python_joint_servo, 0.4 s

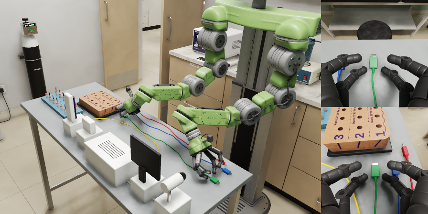R joints 5 -18 71 50 93 120 -52, 485 -414 38, -3 -72 -69, -100 4 1, 44, tips 18 -30 131, 18 30 131, -18 23 146, -18 -23 147. L joints -23 -5 62 45 72 148 -55, 510 204 39, 3 72 -69, 100 -4 0, 44, tips 18 30 130, 18 -30 130, -18 -23 146, -18 23 146. Torso joints 667. Base. Camera 1272 719 799, -60 -65 -47, -75 67 3
right.servo_j([0.087, -0.308, 1.236, 0.868, 1.615, 2.094, -0.908])
right.gripper.move(0.044)
right.move_thumb(0.018, -0.030, 0.131)
right.move_index(0.018, 0.030, 0.131)
right.move_middle(-0.018, 0.023, 0.146)
right.move_ring(-0.018, -0.023, 0.147)
left.servo_j([-0.394, -0.082, 1.081, 0.788, 1.258, 2.592, -0.964])
left.gripper.move(0.044)
left.move_thumb(0.018, 0.030, 0.130)
left.move_index(0.018, -0.030, 0.130)
left.move_middle(-0.018, -0.023, 0.146)
left.move_ring(-0.018, 0.023, 0.146)
torso.move(0.667)
base.move(0.000, 0.000, 0.000)

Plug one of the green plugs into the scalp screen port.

right.servo_j([0.087, -0.306, 1.203, 0.875, 1.638, 2.063, -0.868])
right.move_index(0.018, 0.030, 0.130)
right.move_ring(-0.018, -0.023, 0.146)
left.servo_j([-0.393, -0.074, 1.033, 0.811, 1.295, 2.554, -0.923])
left.move_middle(-0.018, -0.024, 0.145)
